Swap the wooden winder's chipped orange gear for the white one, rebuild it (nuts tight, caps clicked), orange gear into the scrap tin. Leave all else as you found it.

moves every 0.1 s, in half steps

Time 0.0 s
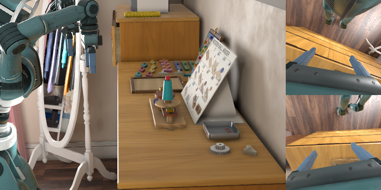C516 R455597673500600501476499597110e400560625 L423598749500600500477500597110e405556821

hold
R500494500 L500494500
R500480500e500482500 L500480500e500482500
R500464500e500464500 L500464500e500464500
R500454500e500454500 L500454500e500456500
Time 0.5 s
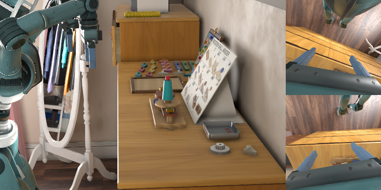C516 R455591673500600501476499597110e400556625 L423592749500600500477500597110e405553821

R500452500e499454503 L500452500e499454498
R500454500e500456500 L500454500e499456498
R500468500e501462497 L500468500e501462502
R500486500e501478497 L500486500e502476503
hold
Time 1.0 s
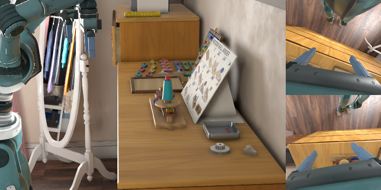C516 R455582673500600500476500597110e400546625 L423584749500600500477500597110e405542821

hold
R500498500 L500498500
hold
hold
hold
R501500497502502499500
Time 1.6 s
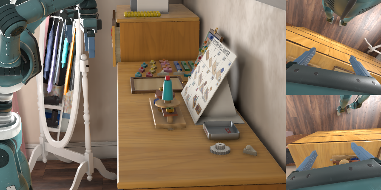C516 R455582673500600501476499597110e400546625 L423584749500600500477500597110e405542821

R499500494
R496502490504504500500e489506490
R495502489506506499500e484508489
R494504487508508497500e482512485
R493504485509508499500e481516484
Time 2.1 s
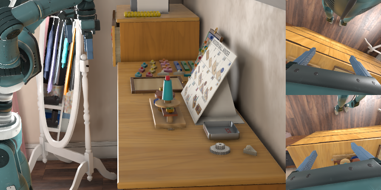C516 R454583670501600505481495598110e397548622 L423584749500600500477500597110e405542821

R492506484511508498500e478520480
R491508485512510497500e476524480
R491510485515510498500e475526478
R492512486515510498500e476532477
R492514491518508498500e478536476
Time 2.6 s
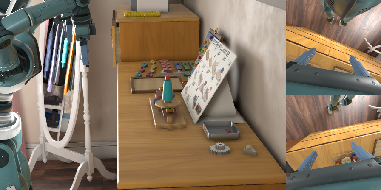C516 R452585666505598518490483598110e390555616 L423584749500600500477500597110e405542821

R491516496521508499500e481540477
R490518499521508499500e484544477
R493520504521506499500e486548478
R495520510522504498500e493550481
R494518518523502500500e498552482
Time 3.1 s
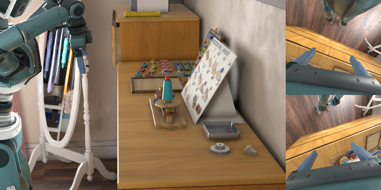C516 R449590667507593537495463593110e386568610 L423584749500600500477500597110e405542821

R495518526524498501500e506548487
R495518534523496502500e512552488
R495516538522496501500e518554491
R499512540520494502500e526554493
R500510542518492503500e537548499
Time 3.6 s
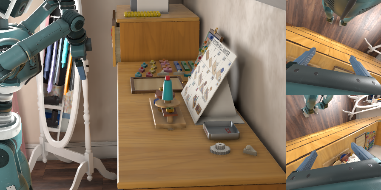C516 R448594674505584554494446584110e390582607 L423584749500600500477500597110e404542821

R502510541515488505500e546542502
R505510542510488505500e551534506
R506508541504488507500e557526512
R508506540500486507500e564520519
R510506539496486505500e563508522 Le501498502
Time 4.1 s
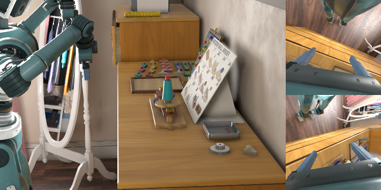C516 R449597686493578562487438577110e405591609 L423583749500600500477500597110e405542821

R510506539490486504500e560496524 Le500504500
R509500537487486501500e560488529
R509498534484488501500e557480531
R510500531481490500500e548472529
R508498528477492498500e546462533
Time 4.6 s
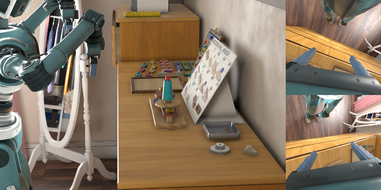C516 R452597696485585550479448583110e420587617 L423584749500600500477500597110e405542821

R508494524476494496500e539456532
R507492519475494494500e531452530
R507492515475496494500e525452529
R508492509477498493500e518450529
R509490506476500491500e513456525
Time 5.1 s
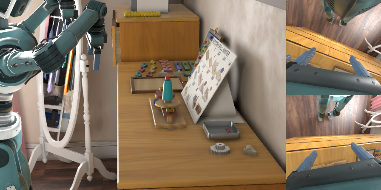C516 R454596701487595528473470591110e428574626 L423584749500600500477500597110e405542821

R508488502478502490500e509456525
R507488500479504492500e504456521
R508488497481504493500e501458521
R507488496481504493500e497462518
R507488496484504493500e496468517
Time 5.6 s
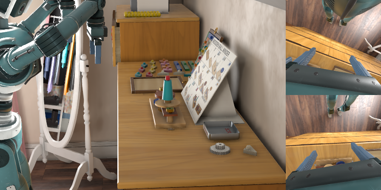C516 R456592701495600509474490596110e429563632 L423584749500600500477500597110e405542821

R505490497487504494500e496474512
R504492495490504495500e496478509
R502492496492502495500e497484507
R502496496e498492504
R502498499
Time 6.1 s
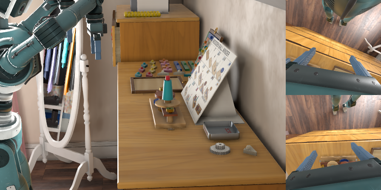C516 R457590700500600500476500597110e428557634 L423584749500600500477500597110e405542821

R500500500500500500500
R500500500
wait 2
B501499500
B502496498
B505491496
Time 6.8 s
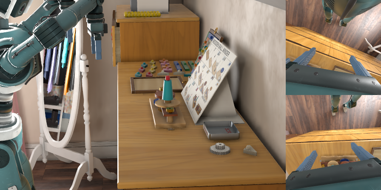C516 R458590699500600500477500597110e429557633 L424584748500600500477500597110e405542821

B508486494
B511481492
B513477490
B515473489
B517470488
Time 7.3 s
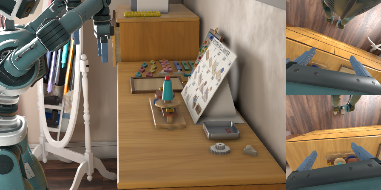C516 R466590685500600500480500598110e434557622 L434584735500600500481500598110e416542810

B518467486
B519466485
B520464485
B521463485
B521463485
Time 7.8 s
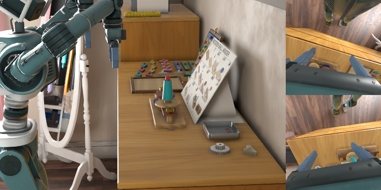C516 R478590662500600500486500599110e442557601 L449584714500600500486500599110e435542790

B520464485
B519465485
B518467486
B517470487
B515474489
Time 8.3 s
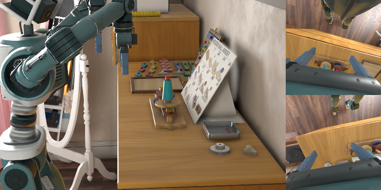C516 R488590640500600500491500600110e449557581 L461584693500600500492500600110e452542769

B513478491
B511481492
B508486494
B505491496
hold
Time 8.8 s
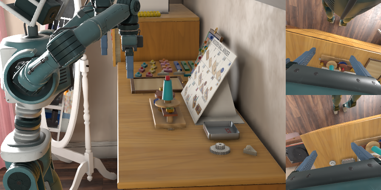C516 R492590630500600500493499600110e452557571 L467584684500600500494500600110e460542759

hold
hold
hold
hold
L516508511500496500500
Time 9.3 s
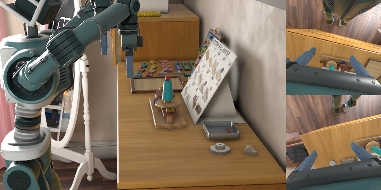C516 R491590630500600500493500600110e452557571 L467584685500600500494500600110e460542759

L535516526500488500500
L558524541500478500500
L574532551500470500500
L582540557500462500500e504526540
L584544561500456500460e501524537
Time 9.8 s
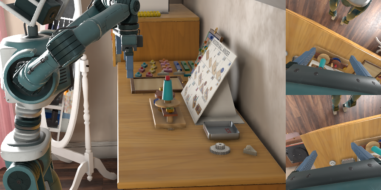C516 R491590630500600500493500600110e452557570 L485592697500600500467500595108e462548768

L584544561500452500460e503524531
L583546559502448499460
L582548557502446499460
L581552558502448499460
L580556557502450499460
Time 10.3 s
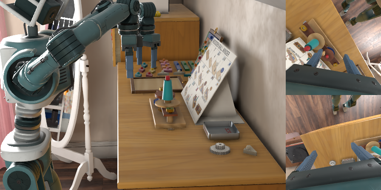C516 R491590630500600500493500600110e452557570 L505604712499600500430499571068e464556774

L576562554500452500468
L571570550499456498500e513530506
L562576544501464497500
L541578529502474499500
L520578513502484499500
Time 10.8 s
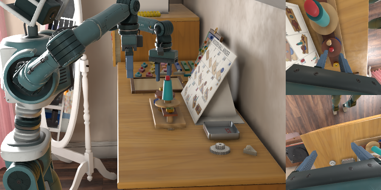C516 R491590630500600500493500600110e452557570 L523625724499600500408499539036e468565776

L509562504501492497500
L503542501
L499520498
hold
hold
L500500500
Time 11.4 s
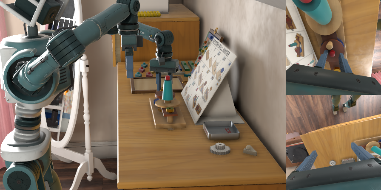C516 R491590630500600500493500600110e452557570 L524633725500600500407500537036e469570776

hold
L503508498
L507514496500500500464
L504512495
hold
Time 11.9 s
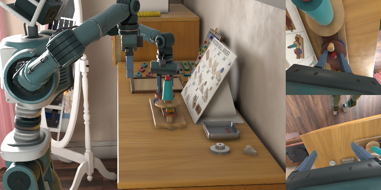C516 R491590630500600500493500600110e452557570 L525635724500600500407500537036e470571775

hold
hold
hold
hold
hold
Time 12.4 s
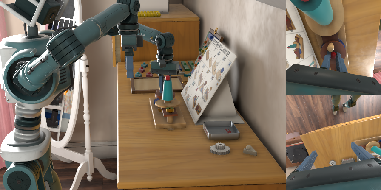C516 R491590630500600500493500600110e452557570 L525635724500600500407500537017e470571775

hold
hold
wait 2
R508500516 L501482502
R518500536 L502464503
R529500558 L501456513
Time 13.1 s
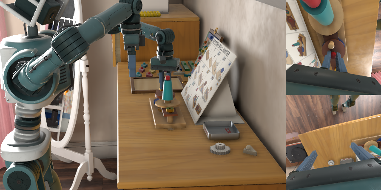C516 R494590635500600500493500600110e454556573 L525630724501600500407500537017e470569776

R538498573 L502462529
R545500585e548472574 L506474560499500503500e481488526
R547502591499502498460e548474581 L509486586
R545504592499502498460e545482585 L509504602
R545504592499500498460e542488587 L510520607
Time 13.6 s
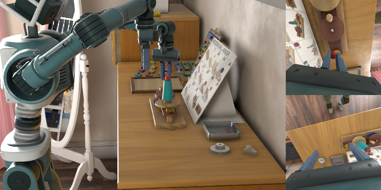C516 R506591659500600499494500600094e467550594 L527626745500600500407500537017e464568784

R547506591502500499460e539494589 L510540600
R548508590502500499460 L510556588
R548510590501500497460 L507578573
R546512589501500497465 L505588553
R545516588 L503582531
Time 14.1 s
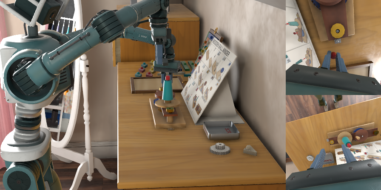C516 R517593682500600500494500600053e476551620 L529643764499600500407500537017e460577793

R544522583 L500568512
R536530570 L499546503
R525536548 L500528500
R515536524 L499514498
R507530507
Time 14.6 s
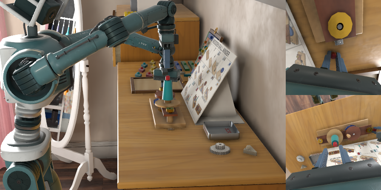C516 R525602698500600500494500600036e480558639 L529653766501600500407501537017e461582793

R504518502
hold
hold
R502500499
R502502499
R503512501
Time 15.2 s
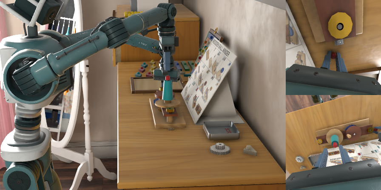C516 R525603698500600500494500600036e480559638 L529653766500600500407500537017e461582793

R503526505
R504538507e504508502
R504542507 L499508498
R503534505 L499504498
R502524503 L499500498
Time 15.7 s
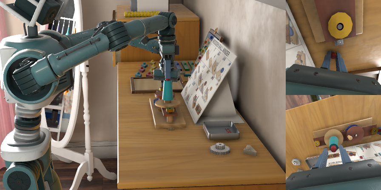C516 R525612699500600500494500600036e482562638 L529653766500600500407500537017e461582793

R501512502
hold
hold
R500500500500500500464 L500498500500500500519
hold
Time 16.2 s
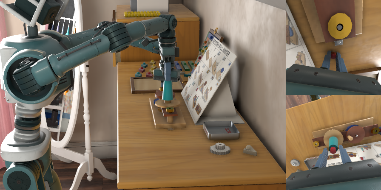C516 R525614700500600500495500600035e482562638 L529653765500600500407500537021e461582793

hold
L500500500
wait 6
R499500503
hold
hold
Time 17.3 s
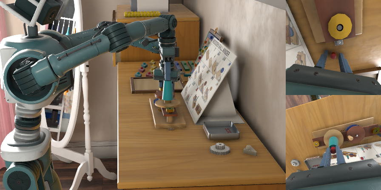C516 R525614699500600500495500600017e482562638 L529653765500600500407500537036e461582793

R499482503 L500482500
R498466501 L501460497500502500500
R497462492 L499442484500508500500
R495480480 L499434468500516500524e503464486
R491504454 L499428444500526500500
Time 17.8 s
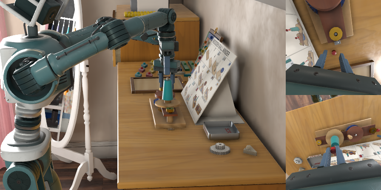C516 R524608697500600500494500600017e481560637 L529640761500600500411500545044e460577792

R483526431 L498424428500534500500
R477546418 L497428419500540500500
R475558414 L498432417500544500500
R475566414e494512410 L498434412498548501500
R476572416 L496436411498550501500
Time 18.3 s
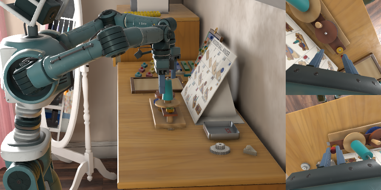C516 R519622674501600500495500600017e481561612 L528621738500600500436500577060e465568783

R478576422 L496440411500550500500
R478582427 L497442408500550500500
R482586436 L498448405500546500500
R486588447498500501500e494534459 L497454403498544501500
R491580466e500528481 L495462404498540501500
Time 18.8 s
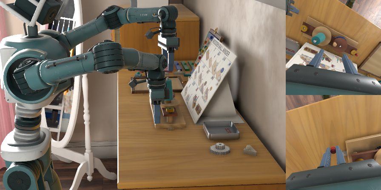C516 R514645657500600500495500600017e478570595 L527606712500600500476500597060e471562765

R494568483 L496474406500534500500
R499548494 L498498424500526500500
R499530498 L498522447500518500500
L499544475500510500500e507512489
L499560491
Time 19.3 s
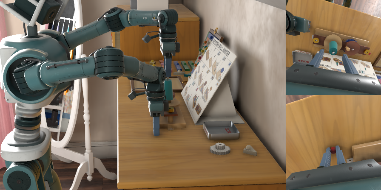C516 R514653656501600500495500600017e479574594 L526611697500600501495499600060e475563752

R501510502 L502566499
L503564501
L503552501
L503540501
L503520501
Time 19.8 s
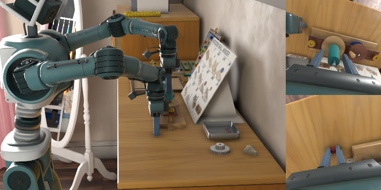C516 R514653656500600500495500600017e479574594 L526624697500600500495500600060e477569754

hold
hold
L501500502500502500500
hold
R501508502 L502504499
R501502502 L502510499
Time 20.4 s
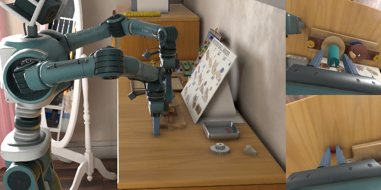C516 R514653656500600500495500600017e479574594 L526625697500600500495500600060e477570755

R501500502501500502519 L503510501500500500460
L501504502500500500460
L500500500500500500460
hold
hold
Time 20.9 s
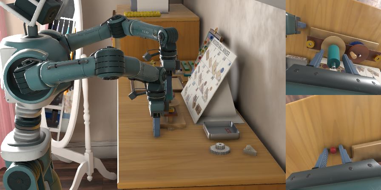C516 R514653656500600500495500600036e479574594 L526626697500600500495500600060e477570755

hold
L500500500500500500460
L498500501500500500460
L500500500500500500462
L500500500
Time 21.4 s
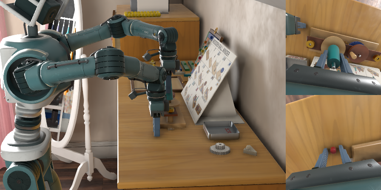C516 R514653656500600500495500600036e479574594 L526626697500600500495500600037e477570755

hold
hold
hold
L500480500
R500498500 L500454500
R497488499 L500424500
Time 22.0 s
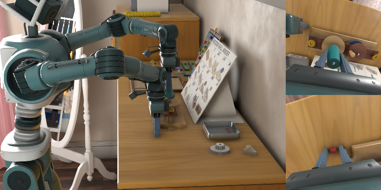C516 R514653656500600500495500600036e479574594 L526621697500600500495500600037e477568754

R498476501 L500406500
R499466503501500497500 L500400500
R501458509500500493500 L498410501
R503452524499500487500 L497434507
R502450541500500481510 L493464511e488478503
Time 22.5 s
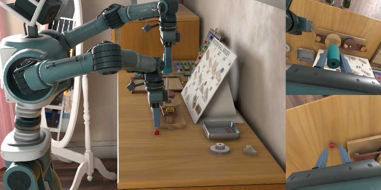C516 R514645657504600500495500600036e478569594 L526599697500600500495500600037e474559750

R501452556501500476500 L483494534
R504456563503500470500e500458538 L473518555
R505460570501500467500 L462540573
R506464571501500464500 L456554581
R507468573502498466500 L454562582
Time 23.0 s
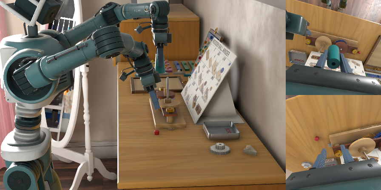C516 R515632675533594501495500600046e478559605 L517604713500600500495500600037e469560769

R508470575502498466500 L454564582
R510476574501500467500 L456566581e456526586
R512482573502500468500 L458570580
R517492565501500476500e502490567 L458570577500500500500
R519500554502500480500e502496560 L460574572
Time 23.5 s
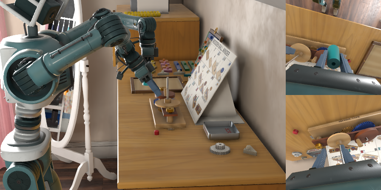C516 R518626695558581502495500600046e479554624 L505623735500600500495500600037e457568793

R522512536501498486500 L462578568
R523522519499498491500 L464578564
R526528508 L475574546
R525530503502500499500 L485564526
R521526499 L493546511
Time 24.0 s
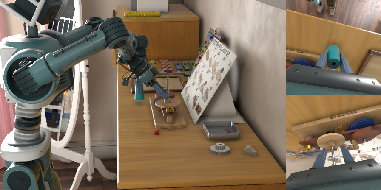C516 R524632700564577503495500600046e481558631 L498643749500600500495500600037e447579804

R515518498 L499530503
R507508500 L500514500
hold
hold
R503504498 L500502500
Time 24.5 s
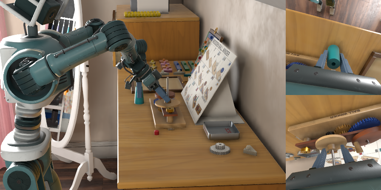C516 R526635700564577503495500600046e482560631 L497646749500600500495500600037e447580805

R507506496500500500460 L500500500500500500523
R507506496500500500460
R503502498500500500460
R500500500500500500466
hold
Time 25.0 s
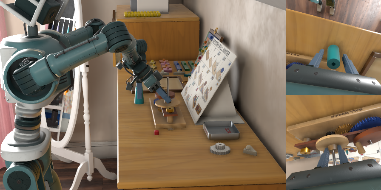C516 R527636700564577503495500600027e482561631 L497646749500600500495500600060e447580805

hold
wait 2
R500480500 L500486500
R500458500 L500468500
R500432500 L500452500e494478499
R502412499 L500442500e495472496
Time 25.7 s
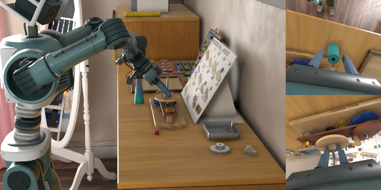C516 R527627700564577504495500600027e480557629 L497640749500600500495500600060e446578805

R502400499 L503442498
R502398499 L509448492500500500540
R502408499 L522460479501500502540
R502424496 L536470464501500502538
R504450483 L546486446
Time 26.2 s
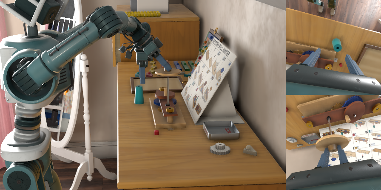C516 R527604699564577504494500600027e475547625 L501628746500600500495500600080e450572800

R506474468 L551498434
R509504445 L543508429
R511526427e494504438 L537514430
R514544416 L542518446499500498500
R512554413 L552518463
